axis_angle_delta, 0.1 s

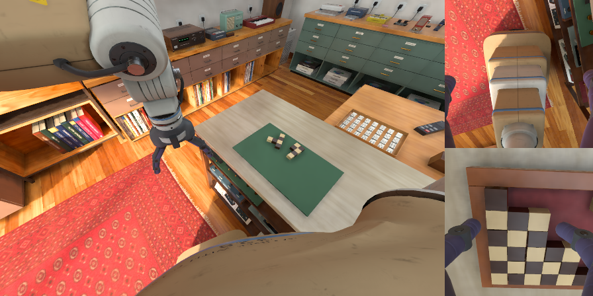R -55 -654 52, -1 -1 -100, 22 -97 0, 77, tips 0 -47 146, 0 46 146. L 347 -26 235, 0 0 -100, 0 -100 0, 126, tips 0 75 146, 0 -74 147. Base. Camera 98 -49 581, 58 -21 -79, -36 -93 -1

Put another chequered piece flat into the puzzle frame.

right position: 1.8 0.0 1.3; rotation: 0.05 0.00 1.00 3.7; gripper: 7.7; thumb: 0.0 0.0 0.0; index: 0.0 0.0 -0.1
left position: 0.0 0.1 0.0
base: 0.0 0.0 0.0
